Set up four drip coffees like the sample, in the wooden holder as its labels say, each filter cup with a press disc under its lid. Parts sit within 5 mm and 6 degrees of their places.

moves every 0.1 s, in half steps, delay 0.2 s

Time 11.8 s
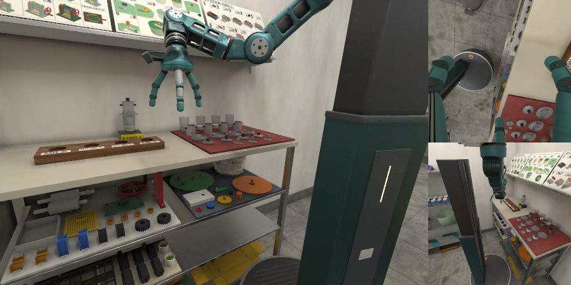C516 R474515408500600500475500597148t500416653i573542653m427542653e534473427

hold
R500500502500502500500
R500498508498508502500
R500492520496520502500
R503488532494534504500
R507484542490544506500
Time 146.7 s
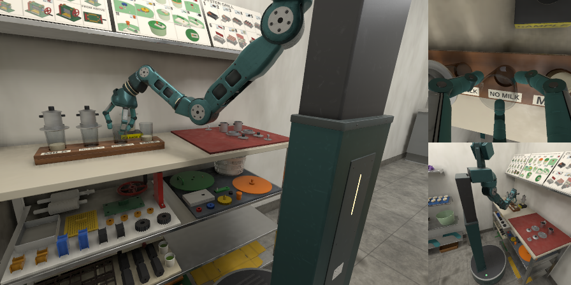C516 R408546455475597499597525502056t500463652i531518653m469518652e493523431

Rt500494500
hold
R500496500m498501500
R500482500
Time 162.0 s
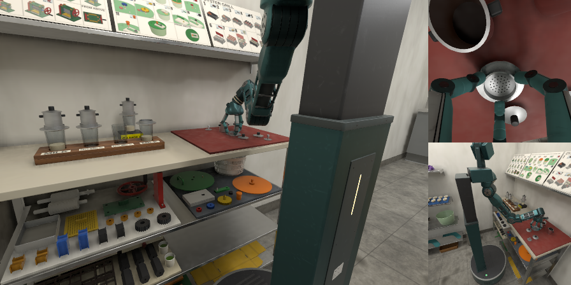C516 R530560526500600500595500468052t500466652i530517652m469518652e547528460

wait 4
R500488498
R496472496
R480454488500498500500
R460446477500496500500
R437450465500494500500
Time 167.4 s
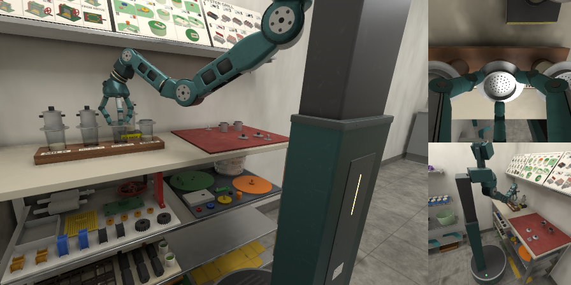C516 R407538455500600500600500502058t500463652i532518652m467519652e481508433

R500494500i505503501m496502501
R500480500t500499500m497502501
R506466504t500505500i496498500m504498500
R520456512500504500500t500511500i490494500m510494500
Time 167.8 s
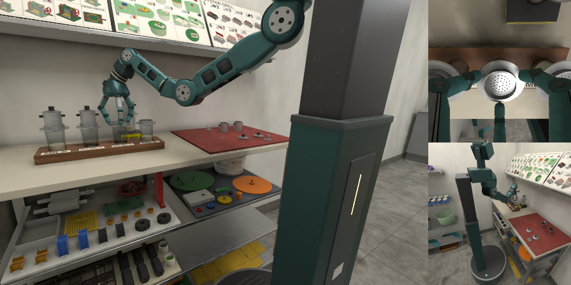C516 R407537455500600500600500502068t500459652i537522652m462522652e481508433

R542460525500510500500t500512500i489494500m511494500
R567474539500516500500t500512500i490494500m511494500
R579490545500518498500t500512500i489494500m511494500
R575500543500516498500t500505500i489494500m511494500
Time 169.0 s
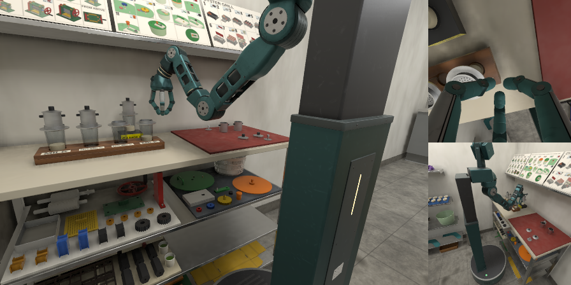C516 R449531479499600500595501470016t500483651i514508650m486508651e499521444

R599514548500522498500t500496502i505503503m495503503
R599514548500522498500
R599512546500522498500
R601514546500522498500t500497501
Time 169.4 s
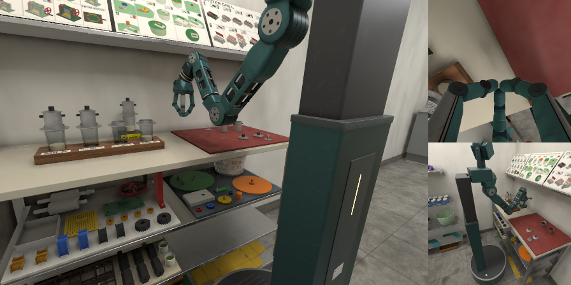C516 R470534490499600500589500454008t500486650i510506650m490506650e512527448

R603514544500522498500
R603514540502522500500
R603514538502522500500
R605512536500524498500
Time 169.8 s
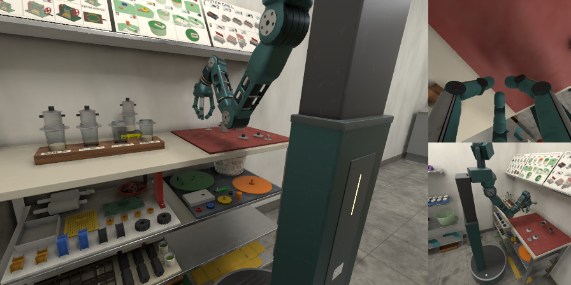C516 R492537500500600500580500440020t500481652i516509652m484509652e524530451

R607512532500524498500
R607514528500522498500
R606514522500522498500
R610514516500522500500
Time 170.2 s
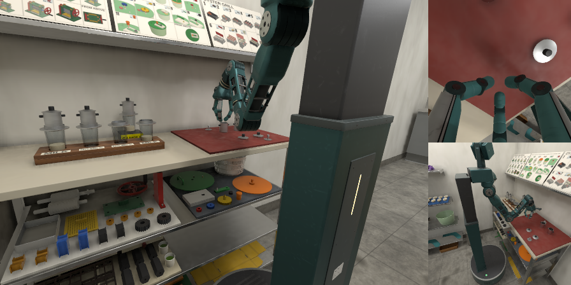C516 R515540507500600500568500427021t500481652i516509652m484509652e536532452

R610512508500520500500
R610512498500520498500
R610512492500520498500
R610512492500520498500
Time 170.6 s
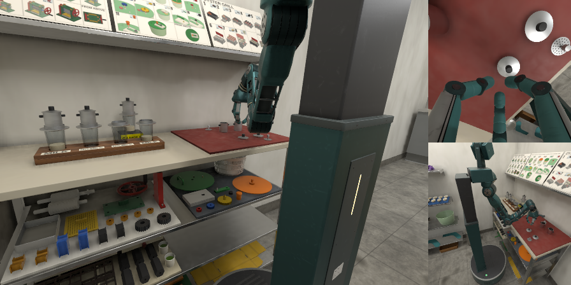C516 R539543510499600500556500417021t500481652i516509652m484509652e547534451

R606514492500520498500
R600518492500520498500
R584522492500516498500
R552524495500508500500
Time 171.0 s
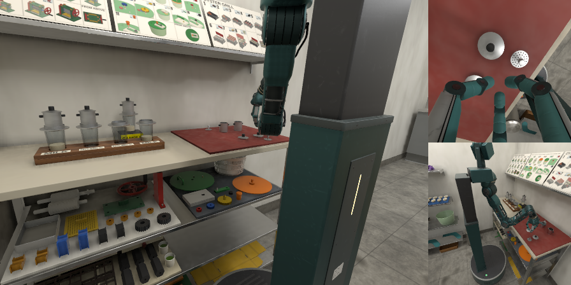C516 R563546508500600500542500409021t500481652i516509652m484509652e557535448

R522520498500504500500
R506510500
hold
hold
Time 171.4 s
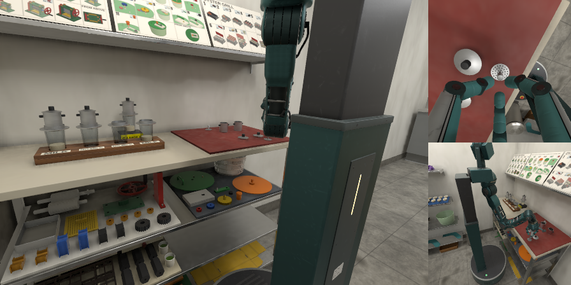C516 R573551507499600500537500407021t500481652i516509652m484509652e562536445

R500512500
R500526500
R500530500
R500526500
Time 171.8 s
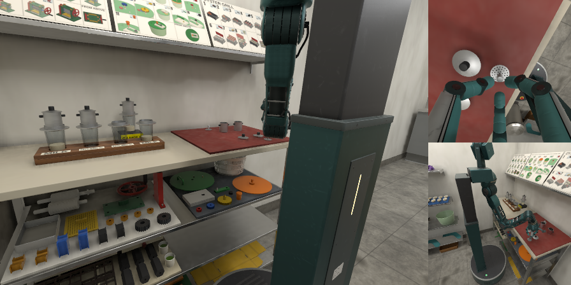C516 R573552507500600500537500407021t500481652i516509652m484509652e561537444

R500518500
R500510500t500502500i498499500m502499500
R500506500t500505500i496498500m504498500
R500504500
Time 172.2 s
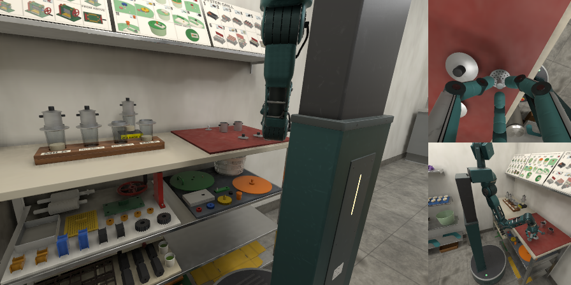C516 R573557507500600500537500407021t500481652i516509652m484509652e560538441

Rt500505500i496497500m504497500
Rt500505500i496497500m504497500
Rt500505500i495497500m505497500
Rt500502499i497498498m503498498
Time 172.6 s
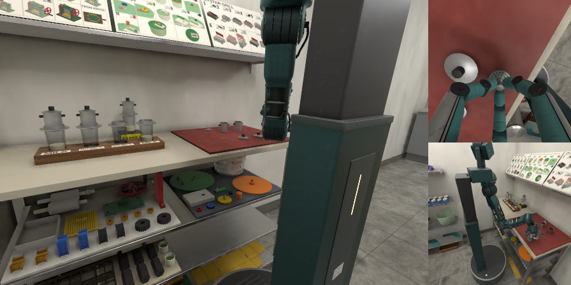C516 R573558507500600500537500407011t500487652i512507653m488507653e560538441

R500498500t500505496i492495494m508495494
R500488500t500510494i487492491m513492491
R498472504i486492491
R492456514i487493492
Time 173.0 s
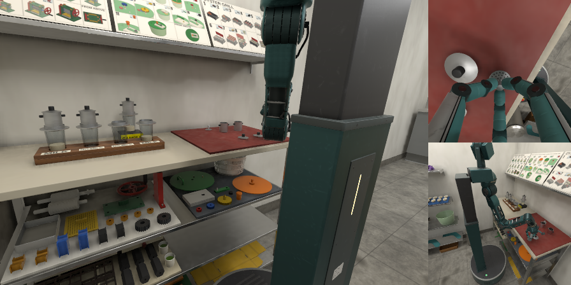C516 R573558507500600500537500407008t500488652i511506652m489506652e560538441

R484448526
R477456538
R471470545
R471482545
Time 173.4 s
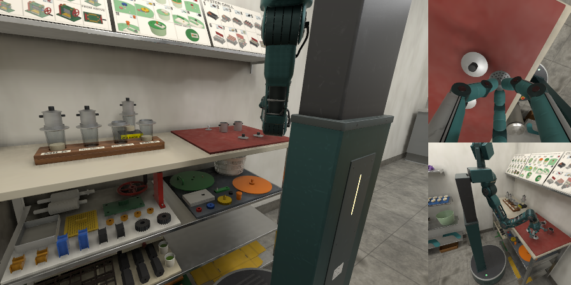C516 R570547513500600500537500407007t500488652i510506652m489506652e561534449

R473488544
R465486557
R453482575
R448482585
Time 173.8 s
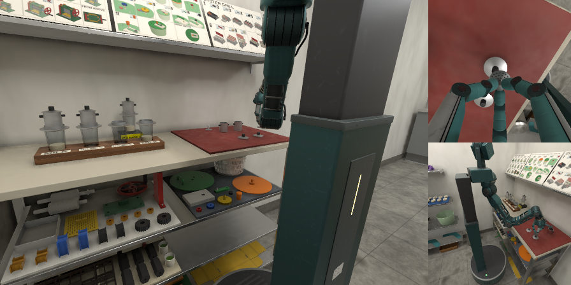C516 R564544521500600499537499407007t500488652i510506652m489506652e560530455

R446482589
R446480589
R446480589
R448480585
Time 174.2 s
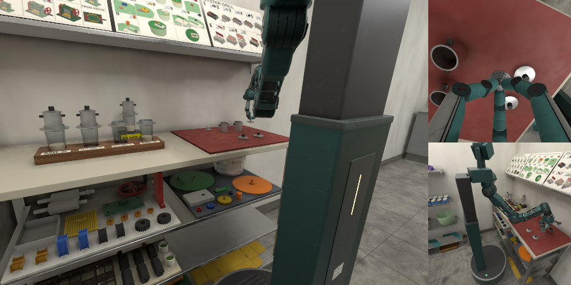C516 R553540540500600499537499407007t500488652i510506652m489506652e555521468

R451482575
R465486557
R479492536
R492496518
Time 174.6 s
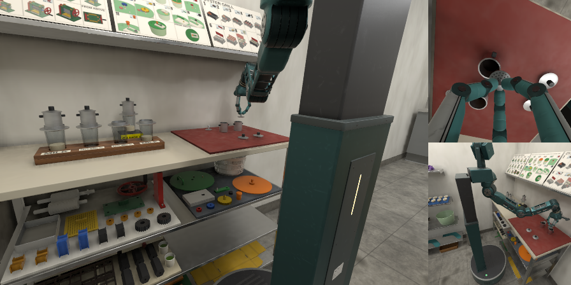C516 R542537557500600499537499407007t500488652i510506652m489506652e549506479

hold
R500500500502500500500
hold
R500504500
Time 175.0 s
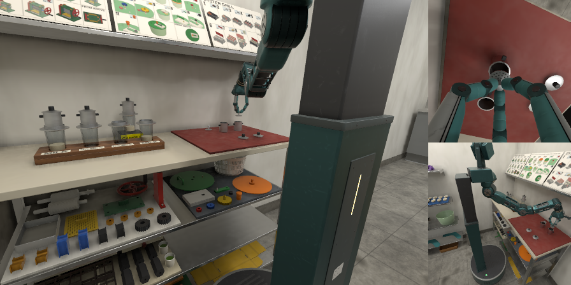C516 R540536560500600500537500407007t500488652i510506652m489506652e547501482

R500516500
R500530500
R498536500
R498536500
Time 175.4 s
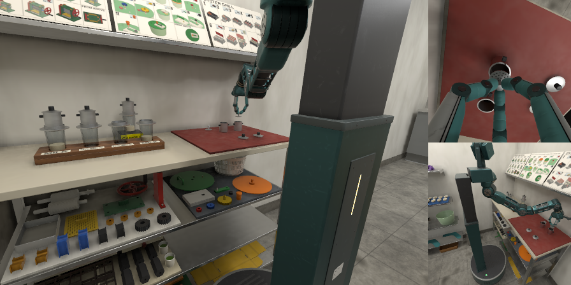C516 R540538560500600500537500407007t500488652i510506652m489506652e547502482

R500532500
R500530500
R500524500
R500520500t500507496i491494495m510494495
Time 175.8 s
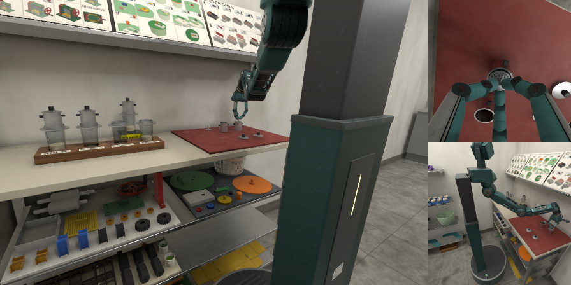C516 R540546561500600500537500407007t500488652i510506652m489506652e547504480

R500512500t500503499i497498499m503498499
R500508500t500499500i501500500m499500500
Rt500499500m499501500
Rt500498499i501501499m499501499
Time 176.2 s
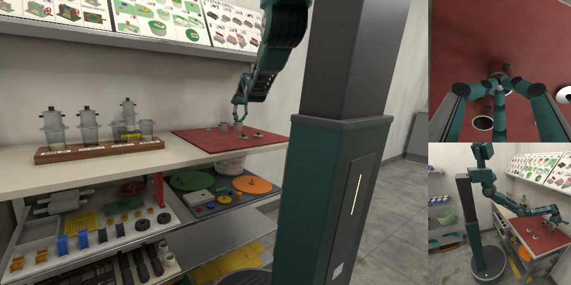C516 R540549561500600500537500407009t500488652i511506652m489507652e547506480

Rt500498499i502501499m498501499
Rt500497500i502501500m498501500
Ri502501500
R500494498
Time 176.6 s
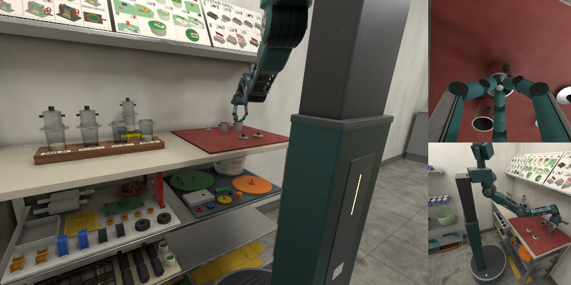C516 R540550561500600500537500407013t500485651i513507652m487508652e547506480

R500482500t500498501
R502472498t500496500i503502500m497502500
R506468490t500496500
R514474476t500497500
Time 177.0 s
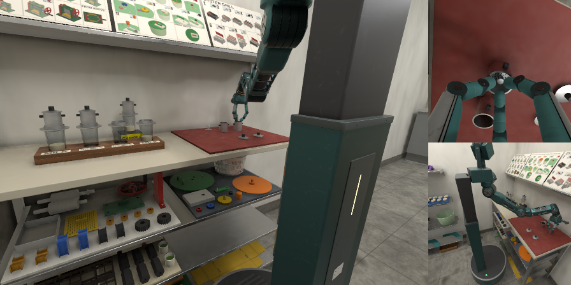C516 R540546560500600500537500407017t500483652i515508652m485508652e547505480

R525484458i502501501
R531496449
R527502456
R527506456
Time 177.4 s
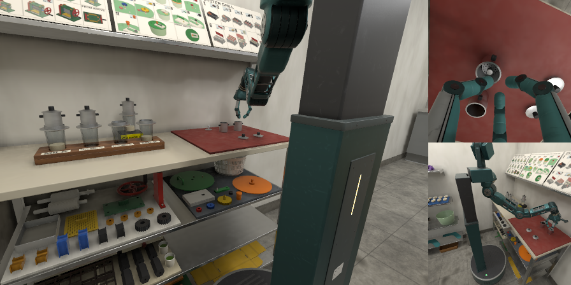C516 R544543554500600501537501407023t500480652i517510652m483510652e549509477

R533510447
R539512435
R545512425
R545510427
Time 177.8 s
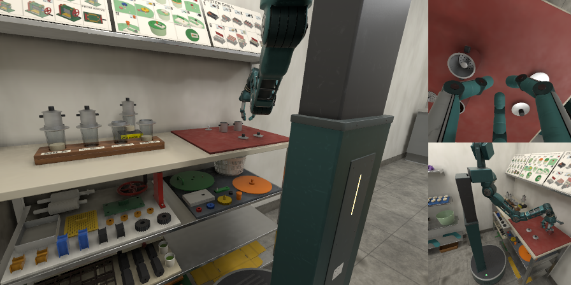C516 R551544543500600501537501407023t500480652i518510653m483510652e552518470

R535510443
R527510456
R525514458
R523518464
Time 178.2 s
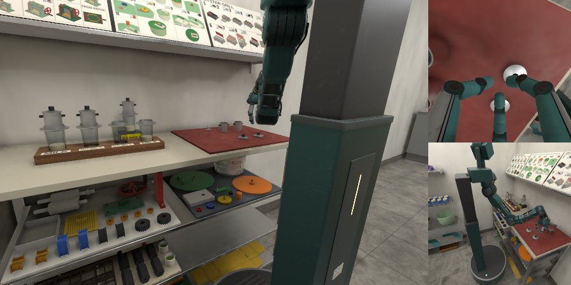C516 R560547528500600501537501407023t500480652i518510653m483510652e557528459

R518522476
R508520488
hold
hold
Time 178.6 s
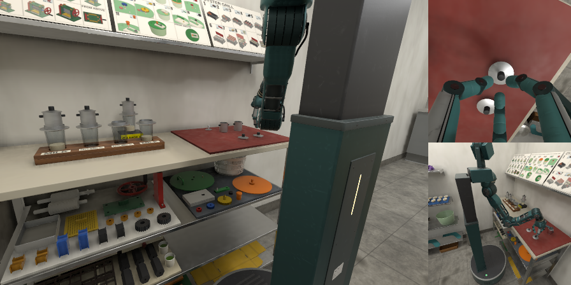C516 R564550522500600500537500407023t500480652i518510653m483510652e558531454

R500500500
hold
R500506500
R500518500
R500526500
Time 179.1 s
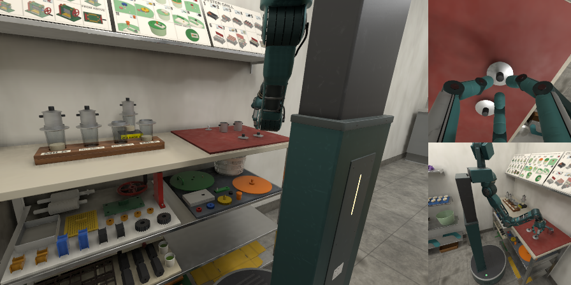C516 R564551522500600500537500407023t500480652i518510653m483510652e558532453

R500528500
R500524500
R500514500
R500506500t500504500i496497500m503498500
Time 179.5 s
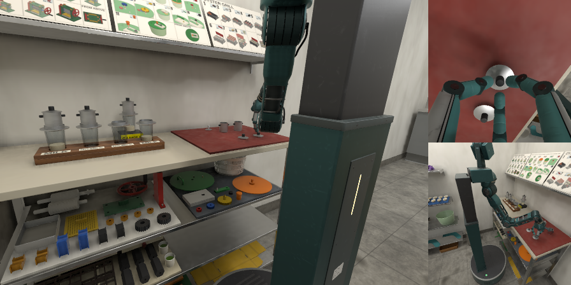C516 R564556522500600500537500407023t500480652i518510653m483510652e558533451

R500504500
R500504500t500504501i495497500
Rt500504501i495497500m504498501
Rt500505500i495497500
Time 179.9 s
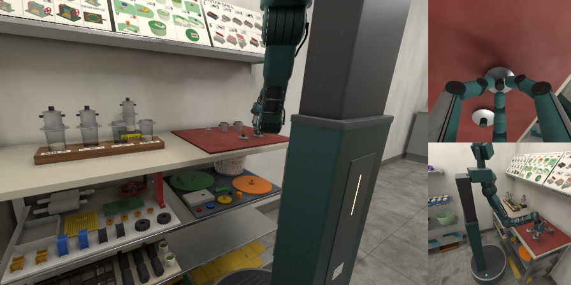C516 R564558522500600500537500407018t500483652i515509653m485509652e557534450

Rt500506500i495497500m504498500
Rt500504498i496498497m504498497
R500494500t500507496i491495494m509495494
R500482500t500511493i486492490m514492491
